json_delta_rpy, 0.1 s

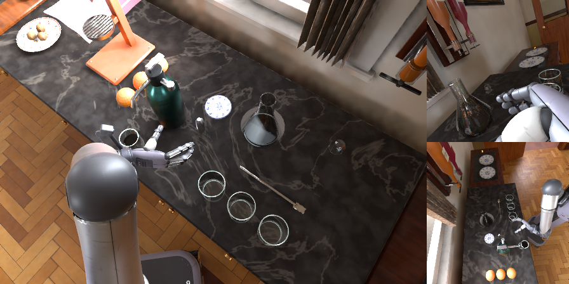R 438 -270 198, 73 -60 -34, -64 -77 -3, 81, tips 13 -9 104, 18 87 105, 3 88 105, -10 88 102. Camera 137 -369 830, 40 1 -92, -13 -99 -6

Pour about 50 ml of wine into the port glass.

{"arm": {"position": {"x": -2.6, "y": 23.9, "z": -2.5}}}
